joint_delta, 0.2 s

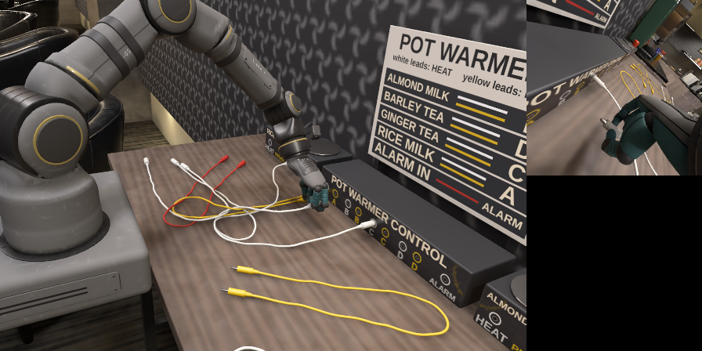R joints -29 49 -18 88 -30 54 128, 533 18 859, 11 0 -99, 0 -100 0, 1, tips 15 29 90, 16 47 92, 5 38 53. Torso joints 572. Base. Camera 93 -596 1301, 41 80 -45, 90 -44 5

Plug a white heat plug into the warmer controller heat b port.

R526555510410515530473499t502515492i503485490m500500500 B500500500
